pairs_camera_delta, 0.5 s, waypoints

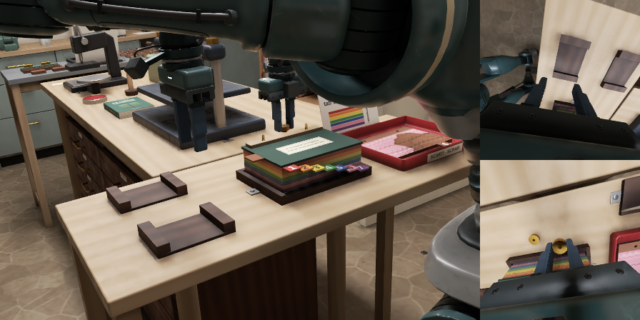R 109 -87 1188, 7 93 36, 85 -25 47, 25. L -79 -34 795, 8 93 35, -50 -26 82, 50. Base. Camera 423, -8 -93 -35

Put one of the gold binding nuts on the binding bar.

R: position x=+5 y=-23 z=-18 rotation rx=-2.4 ry=-28.2 rz=-11.0 grip=-9 | L: position x=+0 y=+0 z=+0 | base forward=+0 left=+0 turn_left=+0.0
